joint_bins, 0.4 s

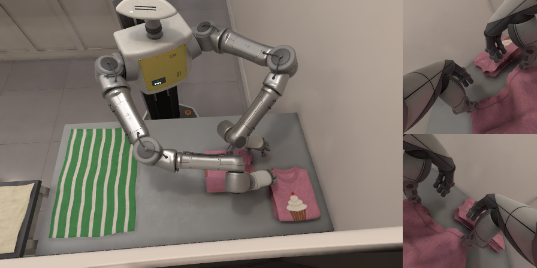R joints 79 17 -67 63 98 -41 -25, 743 175 868, 5 26 -96, 24 93 26, 48, tips 13 19 134, 25 83 135, 7 83 135, -11 84 131. L joints 101 45 -108 101 -118 95 -44, 626 227 867, 16 22 -96, -53 -81 -27, 48, tips 13 -19 134, 25 -83 135, 7 -83 135, -11 -84 131. Torso joints 627. Base. Camera 831 -210 1844, -38 23 -89, 47 88 3

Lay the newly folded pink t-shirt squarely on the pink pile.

134 136 118 138 123 116 152 136 128 127 128 128 130 128 128 130 128 128 130 128 126 133 138 133 139 121 132 134 128 130 128 128 126 128 128 126 128 128 126 128 128 128 128 128
